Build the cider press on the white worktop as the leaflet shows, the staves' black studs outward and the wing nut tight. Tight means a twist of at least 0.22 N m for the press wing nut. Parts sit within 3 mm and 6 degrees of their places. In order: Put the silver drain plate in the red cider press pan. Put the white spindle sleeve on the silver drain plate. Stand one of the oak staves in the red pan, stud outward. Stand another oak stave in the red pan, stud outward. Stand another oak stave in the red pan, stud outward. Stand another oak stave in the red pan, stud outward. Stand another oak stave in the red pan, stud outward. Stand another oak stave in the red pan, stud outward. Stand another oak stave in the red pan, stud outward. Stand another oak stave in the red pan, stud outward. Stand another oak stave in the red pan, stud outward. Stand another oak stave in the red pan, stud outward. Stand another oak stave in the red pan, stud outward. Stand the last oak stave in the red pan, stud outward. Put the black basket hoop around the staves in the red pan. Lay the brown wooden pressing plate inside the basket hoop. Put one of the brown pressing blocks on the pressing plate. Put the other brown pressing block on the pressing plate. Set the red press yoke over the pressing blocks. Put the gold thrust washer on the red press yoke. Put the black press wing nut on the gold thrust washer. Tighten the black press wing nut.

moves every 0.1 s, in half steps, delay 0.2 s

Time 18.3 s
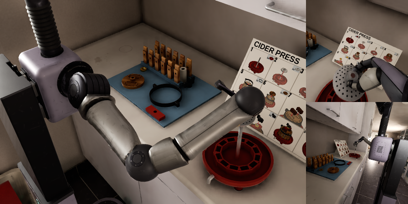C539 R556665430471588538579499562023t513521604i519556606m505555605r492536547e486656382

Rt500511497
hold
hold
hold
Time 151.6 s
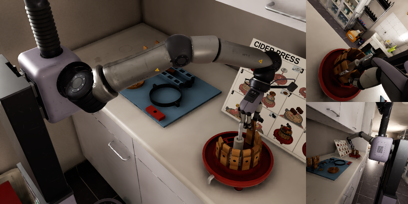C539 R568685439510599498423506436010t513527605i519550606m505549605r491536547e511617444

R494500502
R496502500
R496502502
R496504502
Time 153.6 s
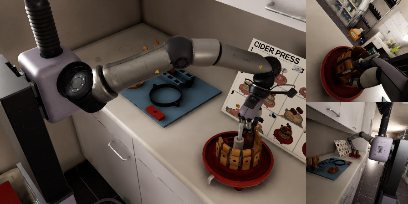C539 R568690438511599504425511435010t512527605i520550606m505550605r491536547e511618442

Rt500498500i500502500m500502500
Rt500497500i500504500m500503500
Rt500496500i500505500m500505500
R498498502t500493499i500507500m500507500r500499504
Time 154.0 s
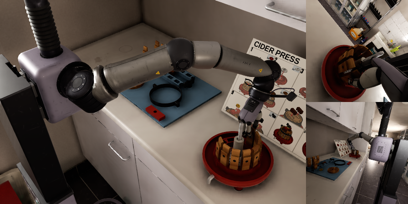C539 R568692438511599504425511435014t512525605i520551605m505551605r491536547e512619442

Rt500495499
Rt500497500r500499504
Rr500499504
Rt500501500r501499504
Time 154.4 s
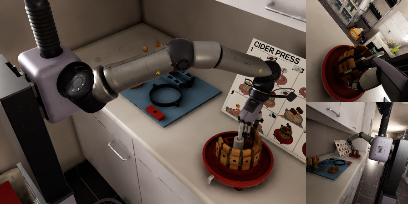C539 R568692438511599504425511435026t512520604i520558605m505558605r491535550e512619442

R498486500
R498464500r500499502
R494444506500496500500
R488436518500488500500
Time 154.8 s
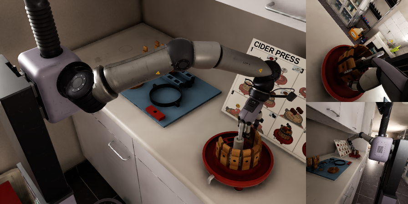C539 R568691438511599504425511435026t512520604i520559605m505559605r492534554e511618442

R480442536500478500500e480452504
R474456554500468500500
R470472566500460502500
R468486572498454502500
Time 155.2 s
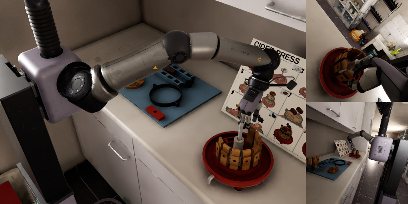C539 R566681442510599505431511429026t512520604i520559605m505559605r491534555e508610443

R468492574498454502500
R466496574498454502500
R466498572500454502500
R466498572500452500500e478476524
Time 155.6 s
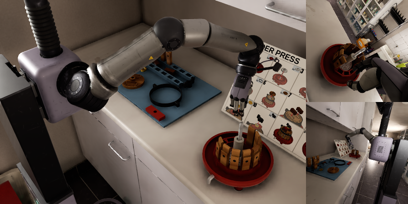C539 R561679455508599506452509413026t512520604i520559605m505559605r491534555e503604449

R466498572500454500500
R468496574500454500500
R468496574498454502500
R466498574498454500500
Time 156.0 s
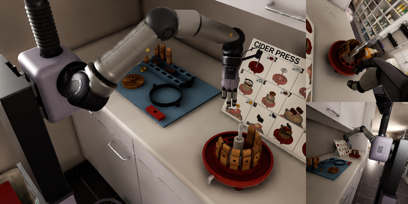C539 R555679468505600508479509403026t512520604i520559605m505559605r491534555e499599454

R466498574498454500500
R466498574500454500500e478488526
R468498574500452500500e480492524
R468498572498454500500e480492524
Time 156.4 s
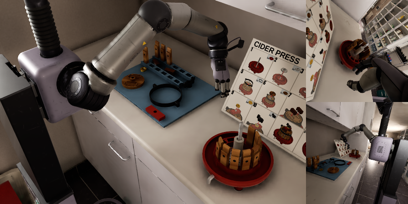C539 R550679481503600508508507401026t512520604i520559605m505559605r491534555e494597460

R466498574498454500500e480494528
R466498574498454500500
R466498574500454500500
R466498574500454500500
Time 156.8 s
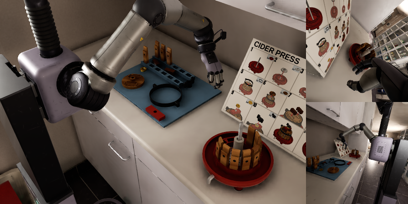C539 R544679494500600507535506407026t512520604i520559605m505559605r491534555e491596464

R466498574498454500500
R466498574498454500500
R466498574498452500500e484502522
R468498572500454498500e486502518
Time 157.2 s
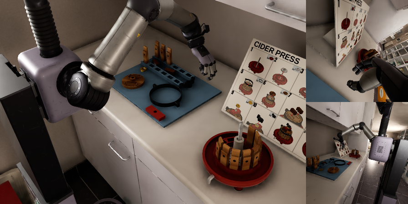C539 R538679507498600506560506420026t512520604i520559605m505559605r491534555e487595470

R466498572500454498500e488504520
R466498572500454498500
R466498574500452500500
R468498574498452500500
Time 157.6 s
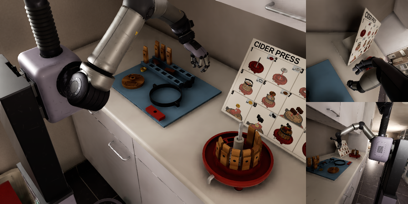C539 R533679519497600504580505441026t512520604i520559605m505559605r491534555e484596473

R468498574498454498500
R466498574500454498500
R466498574500454498500
R466498572500454498500e496514518
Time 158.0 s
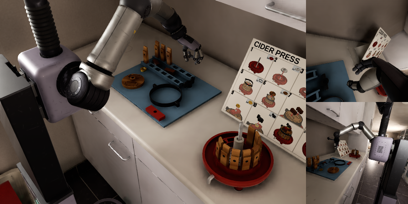C539 R527678533497600502594503466026t512520604i520559605m505559605r491534555e481597478

R466498572500454498500
R468498572500454498500
R468498572500452498500
R466500574500452498500
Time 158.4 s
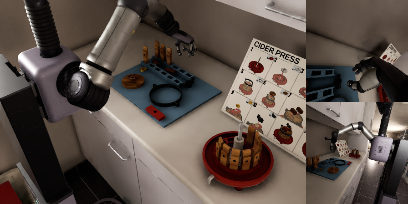C539 R522678546498600501600502494026t512520604i520559605m505559605r491534555e480600481

R466500574502454498500
R466502572502454498500
R466504572502454498500
R468508572500454498500e508538522
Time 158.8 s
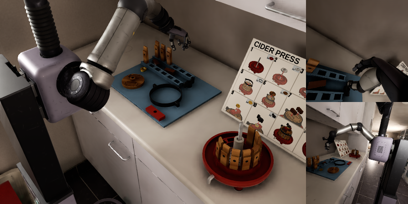C539 R516678559499600500597501523026t512520604i520559605m505559605r491534555e479604485

R468514572500454498500
R470520568500456498500
R474528556502464500500
R480534540502474500500
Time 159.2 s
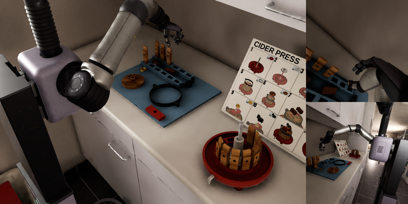C539 R510680571500600499587501549026t512520604i520559605m505559605r491534555e480611490

R488532522502484500500
R494520510
hold
hold
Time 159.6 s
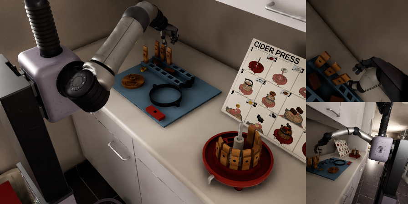C539 R507686578500600500578500562026t512520604i520559605m505559605r491534555e480617493

hold
R498510498
R498524498
R496538498
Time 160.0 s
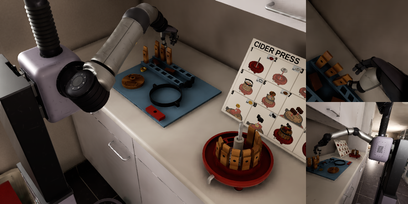C539 R507687579500600500578500563026t512520604i520559605m505559605r491534555e480617493

R496542498t500504500i500496500m500496500
R498540498500500498500t500505500i500495500m500495500
R498534498i500495500
R498522498t500504500i500494500m500495500
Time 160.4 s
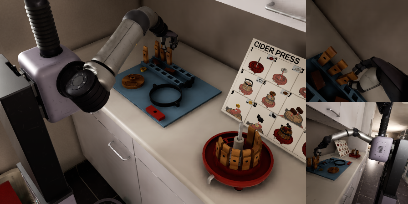C539 R507695579500600500578500563019t512524604i520555605m505555605r491534555e480620494

Rt500504500i500495500m500495500
R498502500t500504500i500494500m500495500
Rt500502500i500494500m500495500
Rt501503499i499498499m500499499
